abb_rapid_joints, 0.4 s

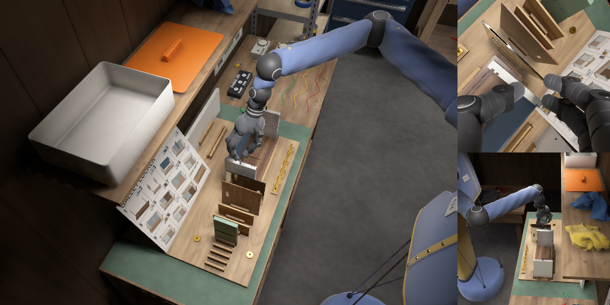R joints 89 47 -91 104 -68 5 102, 791 -169 278, 9 35 -93, 69 66 31, 23, tips 0 -23 176, 15 22 178, -15 22 178. Torso joints 897. Base. Camera 467 570 1332, 28 -54 -79, -90 -44 -1
MoveAbsJ [88.8,46.8,-91.4,103.8,-68.1,4.9,102.1], vmax, fine, tool0;
g_MoveTo 22.8;
Set_thumb [0.0,-23.2,176.3];
Set_index [15.2,22.1,178.0];
Set_middle [-15.2,22.0,178.0];
Set_torso [897.4];
Set_base [0.0,0.0,0.0];

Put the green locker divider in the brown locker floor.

MoveAbsJ [90.9,40.3,-93.4,110.7,-71.2,-6.2,100.2], vmax, fine, tool0;
g_MoveTo 22.9;
Set_thumb [0.0,-23.4,176.2];
Set_index [15.2,22.2,177.9];
Set_middle [-15.2,22.1,177.9];
Set_base [-0.1,0.0,0.0];
